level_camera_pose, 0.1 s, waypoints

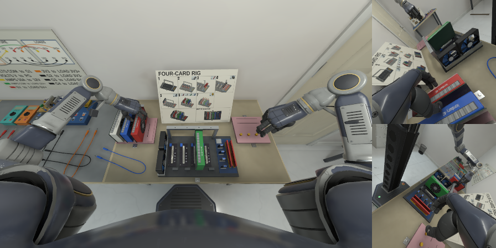R 332 440 243, 0 100 1, -98 0 -18, 38, tips 15 20 124, 24 73 126, 7 73 126, -10 40 66, -21 39 60. L -253 529 364, 0 100 0, -100 0 0, 39, tips 15 -20 124, 24 -73 125, 6 -74 125, -10 -40 66, -21 -39 59. Base. Head 0 57. Camera 646, 0 84 54, 100 0 0
R583610311500600501402500482038t500500500i500500500m500500500r500500500l500500500 L437632341500600500400500500039t500500500i500500500m500500500r500500500l500500500 B500500500 E500500

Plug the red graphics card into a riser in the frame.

R583610311499600501401499483038l499500500 L437633341500600500400500501039t500501500i501499500l501501499 E499500
